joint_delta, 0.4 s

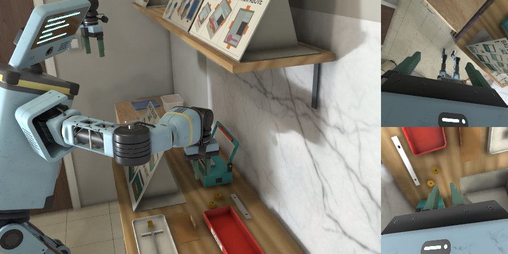R joints 128 84 -110 102 -89 85 -46, 416 -519 123, 0 0 -100, -89 45 0, 28. L joints 148 34 -85 87 -61 115 -120, 451 192 455, 0 0 -100, 0 -100 0, 110. Torso joints 437. Base. Camera -401 -1426 799, 60 70 -38, 74 -67 -5

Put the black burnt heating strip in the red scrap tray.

R508352460473536452609500 L499500500500500500500500 B500500500
